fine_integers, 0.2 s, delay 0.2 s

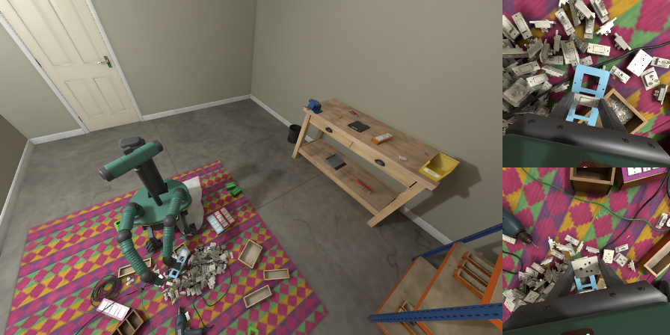R 627 -138 198, 0 0 -100, -66 -75 0, 55. L 537 -18 85, 0 0 -100, -66 -75 0, 55. Base. Camera 1136 317 1864, -60 35 -72, 44 90 7
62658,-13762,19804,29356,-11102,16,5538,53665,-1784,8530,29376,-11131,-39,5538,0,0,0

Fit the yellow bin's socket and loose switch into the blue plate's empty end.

62658,-13761,19814,29357,-11104,16,4548,53494,-1792,7280,29369,-11161,-43,4556,-10,13,-1
